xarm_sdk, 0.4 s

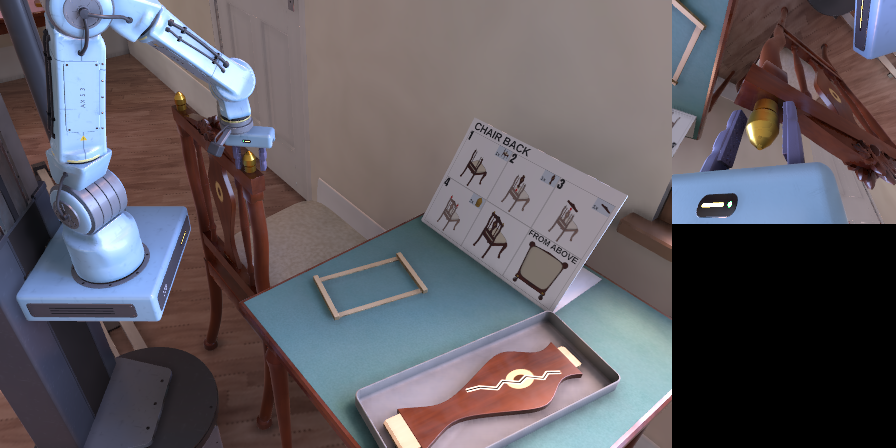R 349 145 981, -1 -1 -100, -99 13 1, 44. Base. Camera 572 -908 1645, -1 78 -62, 100 1 0
arm.set_servo_cartesian([349.2, 144.5, 980.9, 179.7, -0.6, -97.5])
arm.set_gripper_position(524)
base.move(0.0, 0.0, 0.0)

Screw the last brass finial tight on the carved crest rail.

arm.set_servo_cartesian([353.6, 129.0, 980.9, 179.4, -0.2, -50.2])
base.move(-0.1, 0.1, 0.0)
